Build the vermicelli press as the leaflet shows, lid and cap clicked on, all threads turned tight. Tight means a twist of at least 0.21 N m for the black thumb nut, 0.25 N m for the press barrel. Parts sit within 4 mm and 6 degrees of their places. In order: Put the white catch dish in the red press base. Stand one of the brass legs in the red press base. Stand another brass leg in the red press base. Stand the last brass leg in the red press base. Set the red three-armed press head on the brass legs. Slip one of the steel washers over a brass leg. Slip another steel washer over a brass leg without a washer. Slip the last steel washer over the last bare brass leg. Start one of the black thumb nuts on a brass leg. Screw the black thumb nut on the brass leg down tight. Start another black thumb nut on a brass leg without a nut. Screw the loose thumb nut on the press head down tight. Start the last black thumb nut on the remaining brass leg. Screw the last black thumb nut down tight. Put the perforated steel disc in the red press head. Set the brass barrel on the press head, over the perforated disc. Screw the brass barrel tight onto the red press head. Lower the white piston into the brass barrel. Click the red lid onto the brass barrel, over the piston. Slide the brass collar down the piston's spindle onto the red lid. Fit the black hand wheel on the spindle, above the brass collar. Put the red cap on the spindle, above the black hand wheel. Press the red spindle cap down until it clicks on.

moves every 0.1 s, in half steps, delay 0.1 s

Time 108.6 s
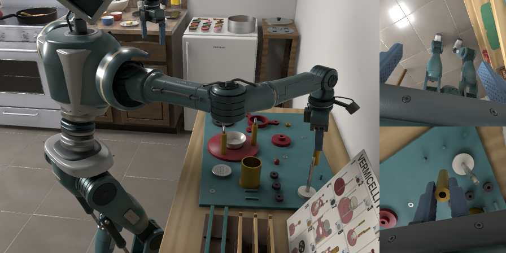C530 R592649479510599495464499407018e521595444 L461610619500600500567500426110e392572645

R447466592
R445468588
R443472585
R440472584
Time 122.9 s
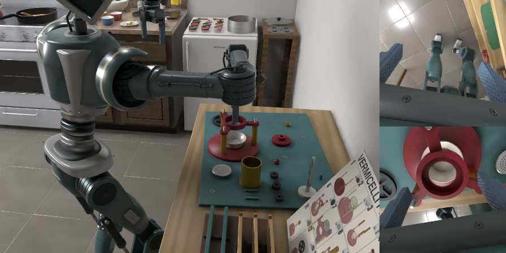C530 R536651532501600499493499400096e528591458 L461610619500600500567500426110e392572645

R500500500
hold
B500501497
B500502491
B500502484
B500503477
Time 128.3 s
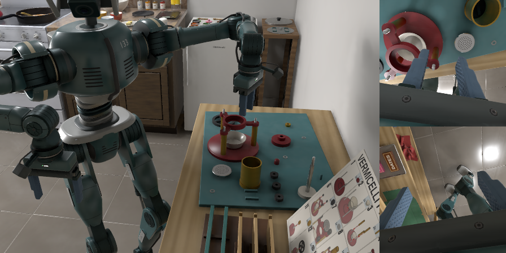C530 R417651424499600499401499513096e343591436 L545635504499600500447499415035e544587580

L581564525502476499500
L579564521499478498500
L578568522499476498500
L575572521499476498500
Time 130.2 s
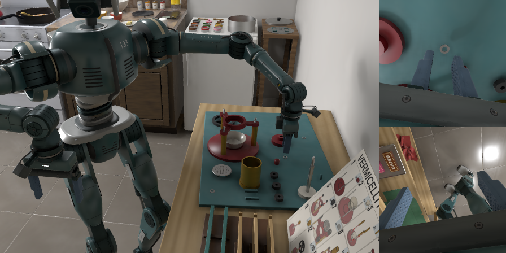C530 R417651424499600499401499513096e343591436 L582677514500600500485500401027e545603577

hold
L503518496
L503536494
L503540496
L502530499
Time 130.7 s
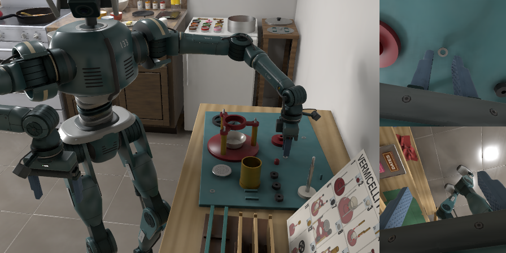C530 R417651424499600499401499513096e343591436 L582681513500600500485500401027e545604576

L500516500
hold
hold
L500502500500500500473
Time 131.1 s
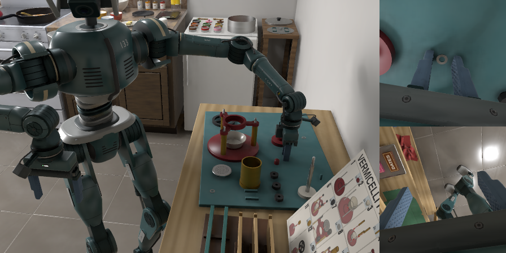C530 R417651424499600499401499513096e343591436 L582685513500600500485500401027e544606574

hold
hold
hold
hold
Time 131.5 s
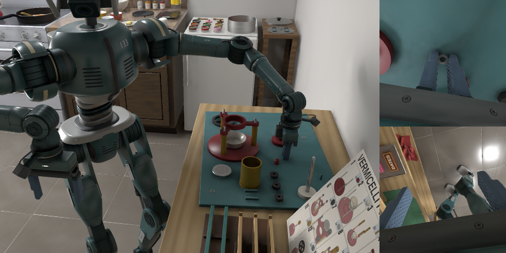C530 R417651424499600499401499513096e343591436 L582685513500600499485499401014e544606574

hold
L493474504502508499500
L482446509500516500500
L470426516500526500500
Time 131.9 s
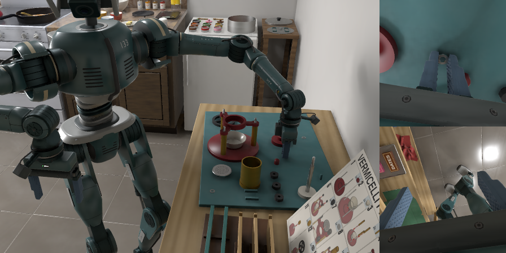C530 R417651424499600499401499513096e343591436 L581681514500600500481500402014e545605576

L457422525501534502500
L450422529501538502500
L448426530499538503500
L446426531499538503500
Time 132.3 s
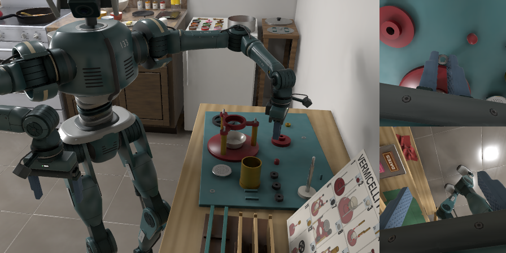C530 R417651424499600499401499513096e343591436 L572665519501600500457500410014e544599587

L444428532501536502500
L444432532501536502500
L448442530501534502500
L462472522501520502500
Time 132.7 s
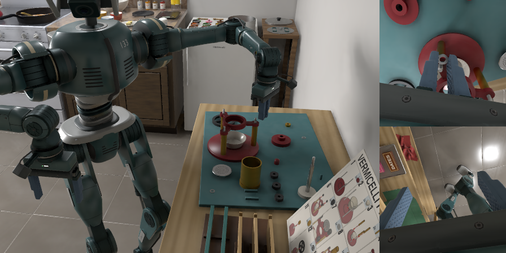C530 R417651424499600499401499513096e343591436 L560649526500600499434500425014e541596599

L477498512
L489508506
hold
hold
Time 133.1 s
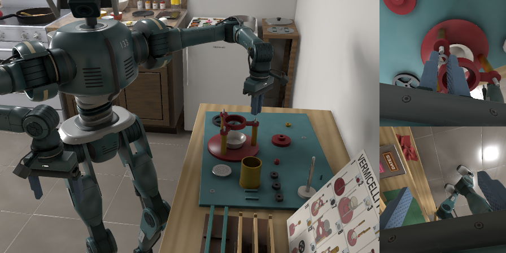C530 R417651424499600499401499513096e343591436 L556648529500600500430500429014e540596603

hold
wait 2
L502516499497500499500
L503532501
L502532504
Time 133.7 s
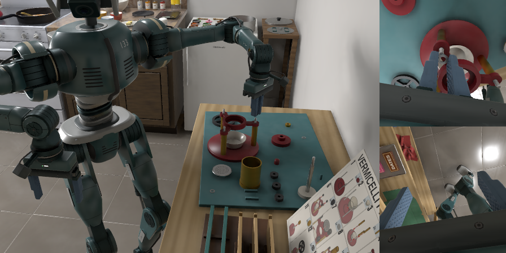C530 R417651424499600499401499513096e343591436 L556650529500600499430499429014e540596603

L501522502499500498500
L500522500
L500524500
L500516500
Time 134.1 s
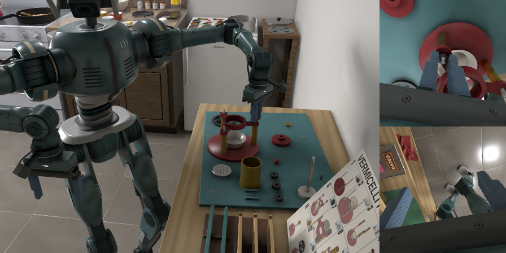C530 R417651424499600499401499513096e343591436 L556656529501600498430499429014e540597604

L500506500
hold
hold
L499500498500500500510
hold
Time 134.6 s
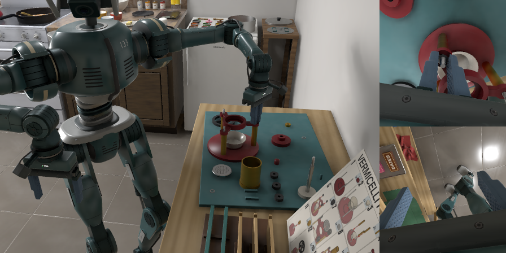C530 R417651424499600499401499513096e343591436 L556657529501600498430499429014e540598604

L500500500
hold
hold
hold
L499474498
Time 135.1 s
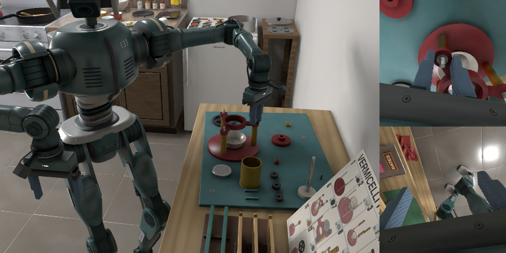C530 R417651424499600499401499513096e343591436 L556657529501600498430499429024e540598604

L497450495500500500504e500482496
L484450474
L467466452
L454492431
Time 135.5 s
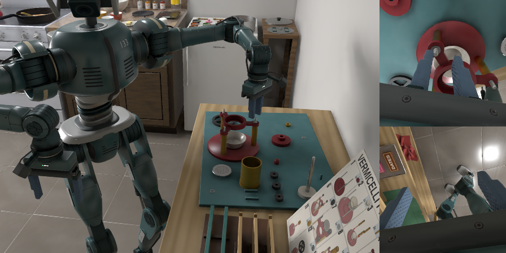C530 R417651424499600499401499513096e343590436 L554649526501600498430499429028e540595602

L446514420
L443530415
L443536415
L444538416e505500407
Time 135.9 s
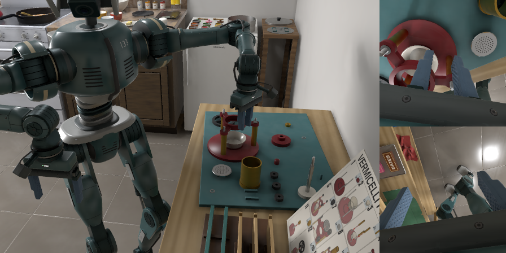C530 R417651424499600499401499513096e343590436 L542652508500600499430500429028e544594587

L444540416500502500500
L447540417
L445544418
L445544418
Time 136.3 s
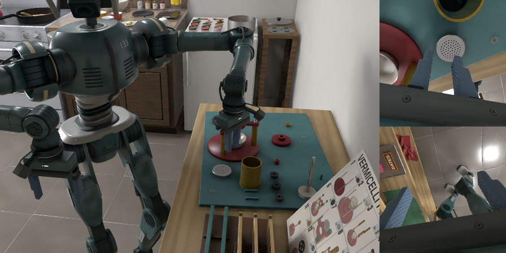C530 R417651424499600499401499513096e343591436 L529661490500600499429500429028e544595567

L446544420499500498500
L448546423
L454546431
L472542456
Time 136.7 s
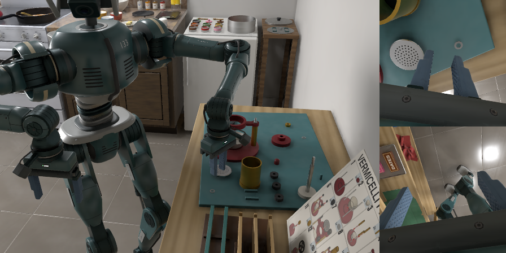C530 R417651424499600499401499513096e343591436 L517671473501600499429500429028e539601547

L486536478
L496520493
hold
L500500500
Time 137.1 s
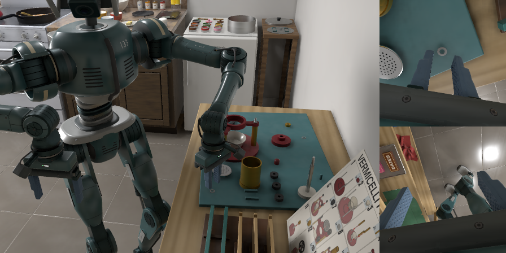C530 R417651424499600499401499513096e343591436 L514677468501600499429500429028e535605539

L500500500
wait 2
L499518503
L499534503
L499538503
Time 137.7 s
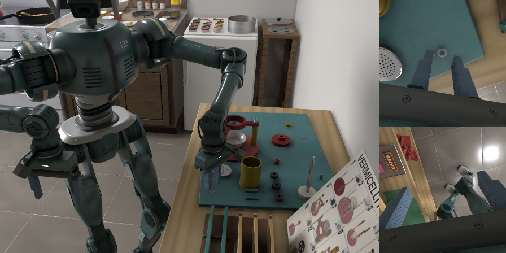C530 R417651424499600499401499513096e343591436 L514680469501600499429500429028e535606539

L500528500
L500516500
hold
L498502501500500500472
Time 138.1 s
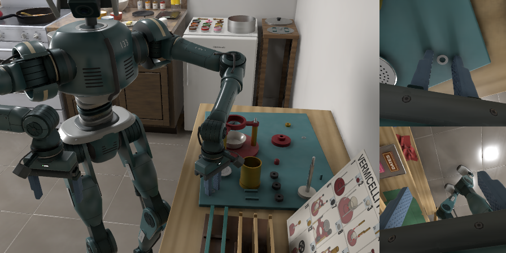C530 R417651424499600499401499513096e343591436 L514685469501600499429500429028e534609539

hold
hold
L501502502
hold
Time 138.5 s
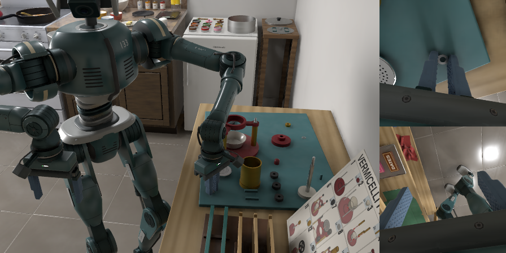C530 R417651424499600499401499513096e343591436 L514685469501600499429499429015e534609539

hold
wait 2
L503478510500494500500e506482508
L507454521500486500500e514466518
L513438536500476500500e522462538
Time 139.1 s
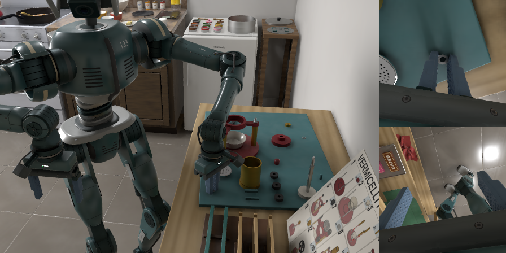C530 R417651424499600499401499513096e343590436 L514683469501600499431500428014e535607540

L514440552501468502500
L516442560500466500500
L516444564500464500500
L516446564501464502500
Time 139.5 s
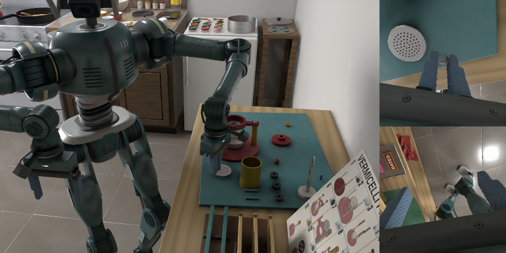C530 R417651424499600499401499513096e343591436 L517670480501600498448499415014e540600551

L519448565501464502500
L519450565500464500500
L520452567500464500500
L520452567500466500500
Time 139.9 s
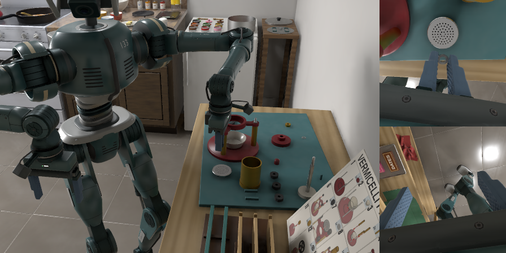C530 R417651424499600499401499513096e343591436 L521659494501600498473499404014e544595567

L517452566501466502500
L517456566501468502500
L517464561500472500500
L513486541502484499500
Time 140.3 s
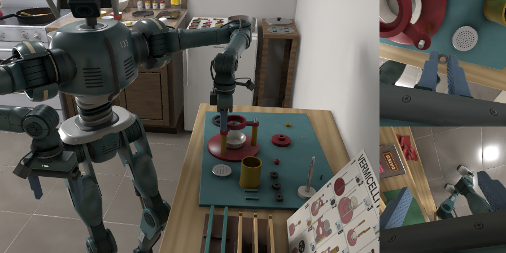C530 R417651424499600499401499513096e343591436 L526648509500600498498498400014e544592583

L507508521
L503512510
hold
hold
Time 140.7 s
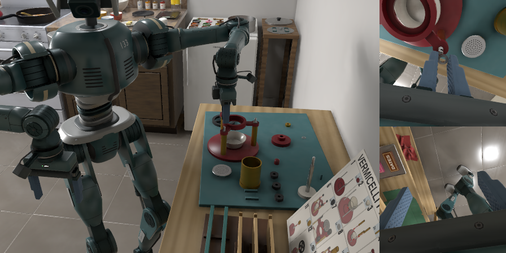C530 R417651424499600499401499513096e343591436 L528648515501600499506499400014e543593589

hold
hold
L498518501
L495532503
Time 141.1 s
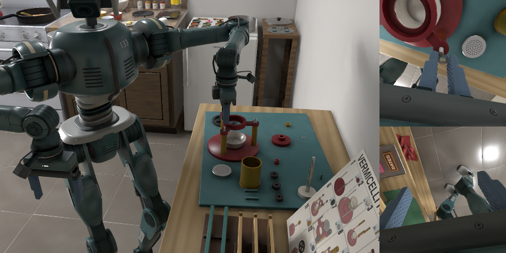C530 R417651424499600499401499513096e343591436 L528648515501600499505499400014e544593589

L496532502
L500524500e501502502
L500524500
L500524500
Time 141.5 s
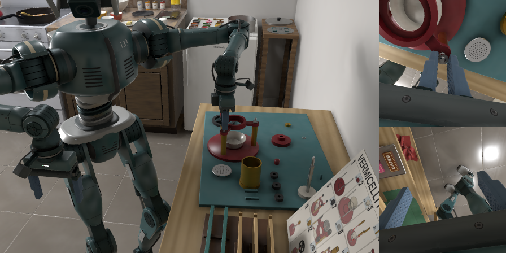C530 R417651424499600499401499513096e343590436 L527654515501600499505499400014e544594589

L500516500
hold
L500500500
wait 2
L500500500500500500510
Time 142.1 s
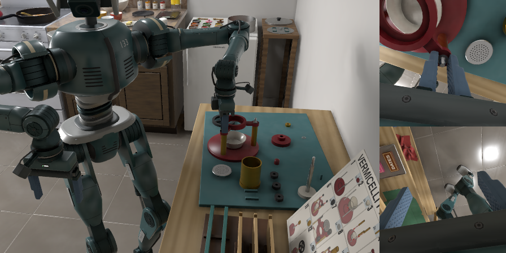C530 R417651424499600499401499513096e343590436 L527657515501600499505499400014e544595589

L500500500500500500509
hold
hold
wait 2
L500474500
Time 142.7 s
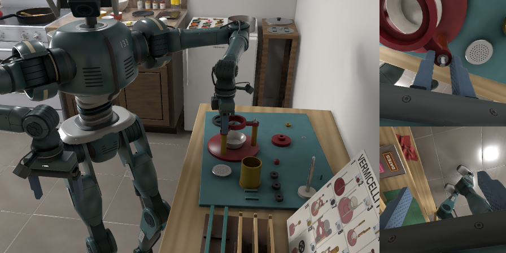C530 R417651424499600499401499513096e343590436 L527657515501600499505499400023e544595589

L508448502500500500504
L532446513
L560460523
L582482531
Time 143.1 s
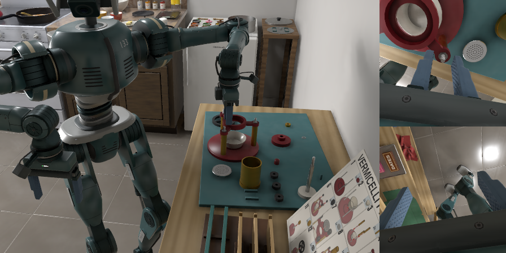C530 R417651424499600499401499513096e343590436 L532648517501600499505499400027e543593591

L594500536
L600512539
L602518539500500500500
L599522538e493500517
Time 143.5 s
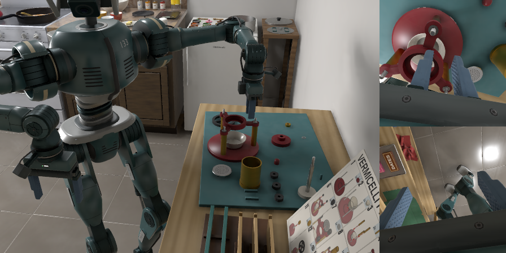C530 R417651424499600499401499513096e343590436 L552648525501600499505499400027e541595600

L599524538
L599526538
L598530539
L597532537
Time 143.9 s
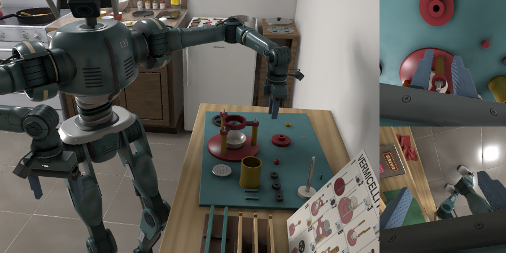C530 R417651424499600499401499513096e343591436 L574654533500600499506499400027e541596602

L596534535
L593540534
L592546533
L581558529500500500500
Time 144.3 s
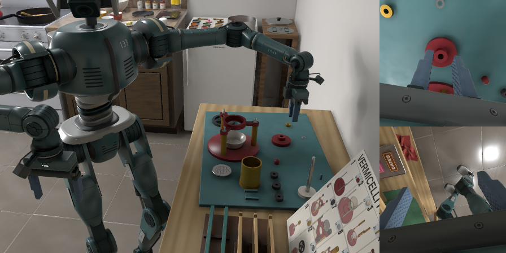C530 R417651424499600499401499513096e343591436 L595662541500600499506499400027e542598597

L567566523
L541564512
L518554504
L504530500
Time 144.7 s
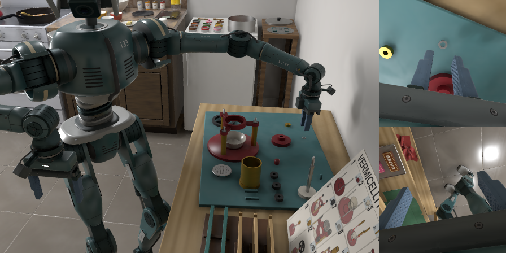C530 R417651424499600499401499513096e343591436 L607675546500600499506499400027e544604585

L501510497
hold
L499500498
hold
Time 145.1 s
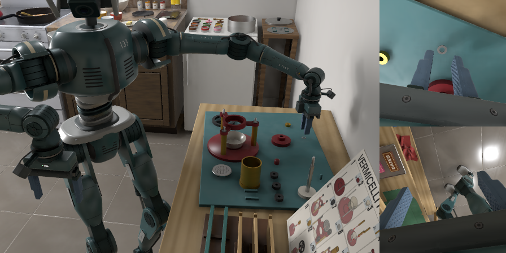C530 R417651424499600499401499513096e343591436 L607678545500600499506499400027e544606584

hold
L501518502
L501536502
L501538502
L502528499
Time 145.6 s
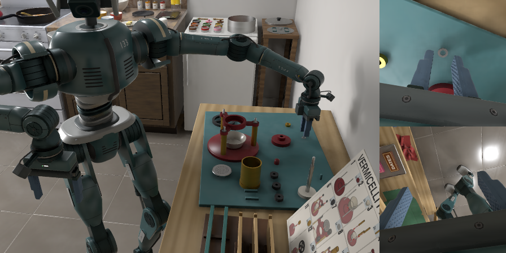C530 R417651424499600499401499513096e343591436 L607681546500600499506499400027e544607583

L500514500
hold
L500502500
hold
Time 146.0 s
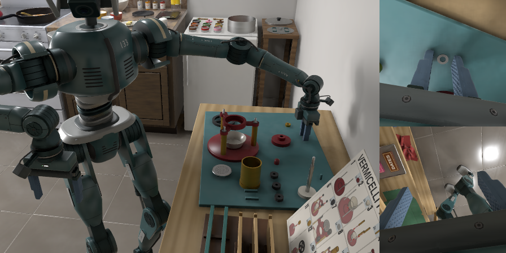C530 R417651424499600499401499513096e343591436 L608685546500600499506499400027e544609581

L500502500500500500472
hold
hold
hold
hold
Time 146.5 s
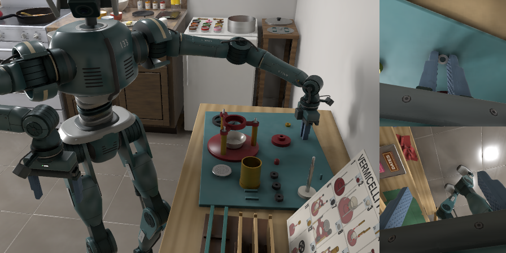C530 R417651424499600499401499513096e343591436 L608685546500600499506499400014e544609581

hold
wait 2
L484478500500506500500
L463454499500514500500
L440442502500524500500
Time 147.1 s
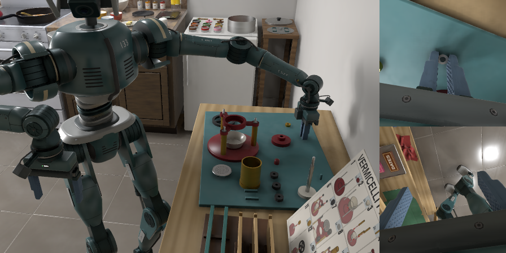C530 R417651424499600499401499513096e343591436 L606684546500600499504499400014e544608584

L420446502500532500500
L408450501501538502500
L405452501501540502500
L405454501499540503500
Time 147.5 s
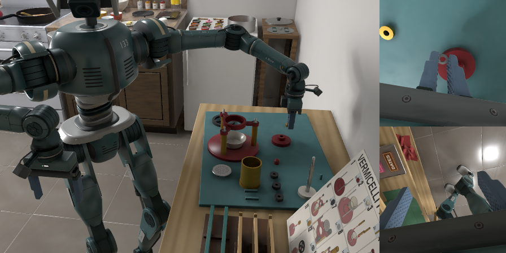C530 R417651424499600499401499513096e343591436 L591671546501600499481500402014e541601602

L405456501499538503500
L403456502501540502500
L403458502501540502500
L403458502501538502500
